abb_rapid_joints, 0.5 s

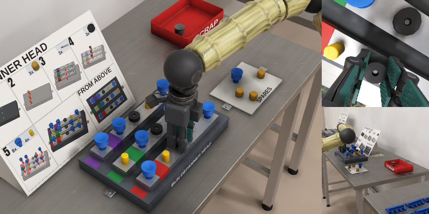R joints 122 48 75 118 -68 -88 -111, 614 -153 934, 0 0 -100, -3 -100 0, 27. Torso joints 429. Base. Camera 343 642 1871, 27 -66 -70, -93 -38 0
MoveAbsJ [121.8,47.6,74.7,118.0,-67.6,-88.1,-111.0], vmax, fine, tool0;
g_MoveTo 26.6;
Set_torso [429.0];
Set_base [0.0,0.0,0.0];

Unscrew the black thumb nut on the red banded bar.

MoveAbsJ [119.0,48.2,78.1,117.9,-68.6,-90.0,-139.0], vmax, fine, tool0;
g_MoveTo 16.7;
